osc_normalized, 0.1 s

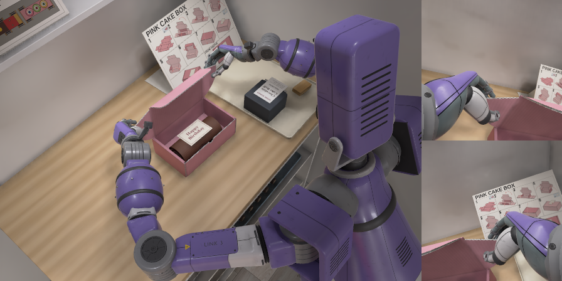R 676 -162 191, 22 74 -64, 96 -29 1, 29, tips 15 25 124, 21 68 125, 4 69 125, -12 69 121. L 665 173 190, 26 -72 -64, -94 -33 -1, 29, tips 15 -25 124, 21 -70 125, 4 -69 125, -13 -70 121. Base. Camera -63 572 1178, 43 -42 -80, -72 -70 -2

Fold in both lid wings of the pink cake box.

[0.000, 0.000, 0.000, 0.000, 0.000, 0.000, 0.54, 0.001, 0.017, 0.000, 0.000, -0.013, 0.000, 0.000, -0.010, 0.000, 0.000, -0.013, 0.000, -0.004, -0.004, -0.004, 0.000, 0.000, 0.000, 0.54, 0.000, -0.011, 0.000, 0.000, 0.011, 0.000, 0.000, 0.013, 0.000, 0.000, 0.010, 0.000, 0.000, 0.000, 0.000]
